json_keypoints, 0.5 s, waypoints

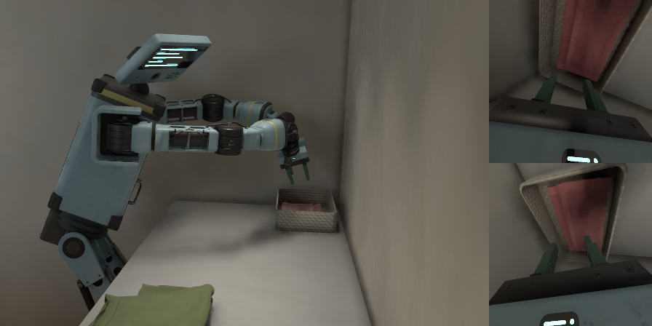R 690 33 185, 36 25 -90, -93 19 -31, 50. L 724 202 186, 33 2 -94, -93 20 -32, 50. Base. Camera 172 -2124 682, 14 97 -20, 99 -13 3
{"right": {"points": [647.0, 3.6, 293.4, 722.3, 26.5, 196.2, 656.9, 39.9, 174.2]}, "left": {"points": [684.7, 198.9, 299.3, 691.5, 208.8, 174.8, 756.6, 194.7, 197.0]}, "base": [0.0, 0.0, 0.000]}

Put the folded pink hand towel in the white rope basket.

{"right": {"points": [645.4, 2.3, 294.0, 720.8, 25.3, 196.9, 655.4, 38.8, 174.8]}, "left": {"points": [683.1, 197.6, 300.1, 690.0, 207.7, 175.7, 755.1, 193.6, 197.9]}, "base": [-57.4, -43.3, -0.025]}
